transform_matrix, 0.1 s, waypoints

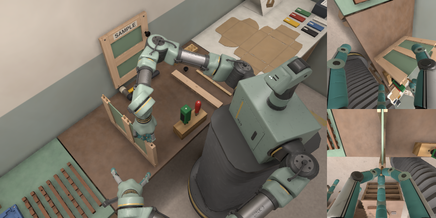R 492 -122 284, 3 5 -100, -100 9 -3, 4, tips 0 -10 146, 8 5 146, -9 5 146. L 611 27 239, 0 -59 -81, 57 -67 49, 142, tips 0 82 147, 72 -42 146, -72 -42 146. Base. Camera 539 349 1233, -14 -52 -84, -95 31 -3
right matrix: -0.084 -0.996 0.031 0.492 -0.995 0.085 0.051 -0.122 -0.053 -0.026 -0.998 0.284; gripper: 0.004; thumb: 0.000 -0.010 0.146; index: 0.008 0.005 0.146; middle: -0.009 0.005 0.146
left matrix: 0.825 0.565 0.001 0.611 0.456 -0.665 -0.591 0.027 -0.334 0.488 -0.807 0.239; gripper: 0.142; thumb: 0.000 0.082 0.147; index: 0.072 -0.042 0.146; middle: -0.072 -0.042 0.146
base: 0.000 0.000 0.000

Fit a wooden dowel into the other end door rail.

right matrix: -0.085 -0.996 0.018 0.490 -0.996 0.085 0.039 -0.121 -0.041 -0.015 -0.999 0.268; gripper: 0.000; thumb: 0.000 -0.006 0.144; index: 0.004 0.003 0.144; middle: -0.004 0.002 0.143
left matrix: 0.820 0.572 0.001 0.611 0.462 -0.661 -0.591 0.028 -0.337 0.485 -0.807 0.239; index: 0.072 -0.041 0.146; middle: -0.071 -0.042 0.146
base: 0.000 0.000 0.001
